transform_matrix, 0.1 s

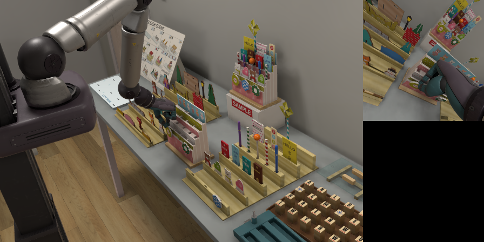R 427 269 113, 6 0 -100, 99 9 6, 0, tips 15 37 124, 17 48 124, 7 44 67, -10 42 59, -22 41 54. Base. Camera 81 -1037 917, 25 82 -51, 92 -36 -13
matrix: -0.094 0.994 0.055 0.427 0.996 0.094 0.005 0.269 0.000 0.055 -0.998 0.113; gripper: 0.000; thumb: 0.015 0.037 0.124; index: 0.017 0.048 0.124; middle: 0.007 0.044 0.067; ring: -0.010 0.042 0.059; little: -0.022 0.041 0.054
base: 0.000 0.000 0.000

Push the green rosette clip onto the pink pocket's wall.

matrix: -0.094 0.994 0.056 0.427 0.996 0.093 0.005 0.269 0.000 0.056 -0.998 0.104; thumb: 0.015 0.043 0.123; index: 0.017 0.047 0.124; middle: 0.007 0.044 0.068; ring: -0.010 0.042 0.061; little: -0.021 0.040 0.054
